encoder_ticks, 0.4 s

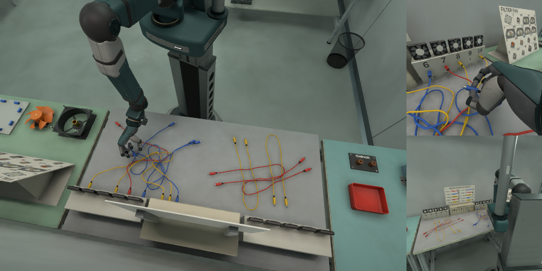R joints -7 69 116 -57 54, 568 95 71, 36 53 -77, 83 -56 0, 1, tips 17 35 107, 21 56 108, 6 45 63. Torso joints 867. Base. Camera 710 534 943, -38 -22 -90, -48 88 -1
1974,2833,3369,1396,2668,1,17,35,107,21,56,108,6,45,63,867,0,0,2048

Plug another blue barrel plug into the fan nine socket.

2045,2854,3195,1542,2672,0,20,49,99,22,41,98,6,45,63,867,0,0,2048
